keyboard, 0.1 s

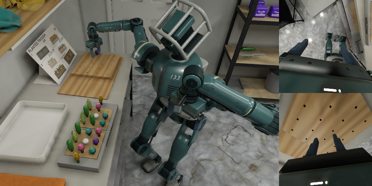R -307 833 1374, 0 100 0, 70 0 71, 48. L 174 608 535, 0 100 0, -68 0 73, 110. Base. Camera 960, 1 66 75, 100 -2 0

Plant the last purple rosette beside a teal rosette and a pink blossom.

R> a4 f1 w24 e3
